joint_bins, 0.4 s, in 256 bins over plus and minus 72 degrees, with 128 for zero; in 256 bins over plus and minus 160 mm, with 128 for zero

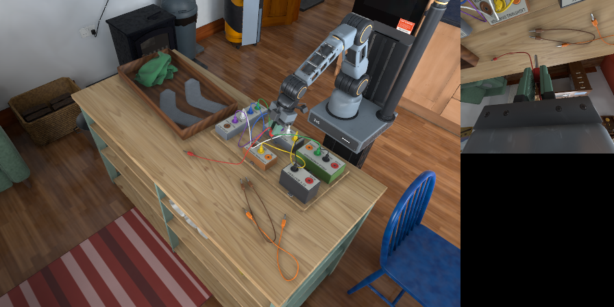R joints -1 16 99 -6 48 10, 559 -8 299, 30 -8 -95, 10 99 -5, 13. Torso joints 570. Base. Camera 1293 561 1171, -45 -50 -74, -75 66 1

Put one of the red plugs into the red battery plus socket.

102 124 148 92 110 202 0 128 128 128 128
